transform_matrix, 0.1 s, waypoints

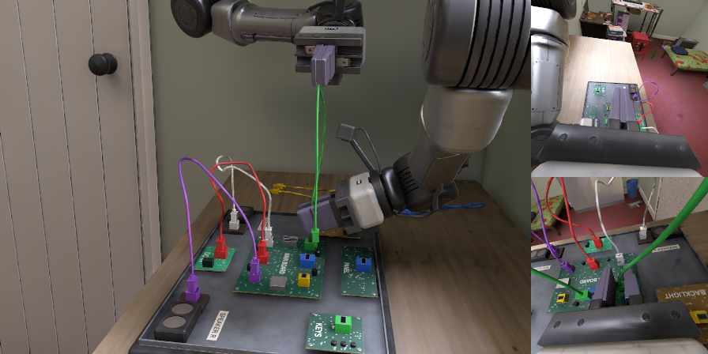R 59 -3 79, -57 72 -39, 79 62 0, 16. L 52 -20 295, -82 -48 -31, -50 86 0, 0. Base. Camera -476 -478 344, 66 70 -27, 73 -68 1
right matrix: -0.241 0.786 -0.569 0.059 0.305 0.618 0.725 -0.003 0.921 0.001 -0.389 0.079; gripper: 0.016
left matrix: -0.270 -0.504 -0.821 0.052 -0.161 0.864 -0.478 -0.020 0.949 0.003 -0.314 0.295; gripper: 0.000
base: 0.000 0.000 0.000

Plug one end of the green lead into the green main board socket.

right matrix: -0.241 0.787 -0.568 0.059 0.306 0.617 0.725 -0.004 0.921 0.001 -0.389 0.076; gripper: 0.000
left matrix: -0.272 -0.497 -0.824 0.052 -0.160 0.868 -0.470 -0.020 0.949 0.004 -0.315 0.295
base: 0.000 0.000 -0.001
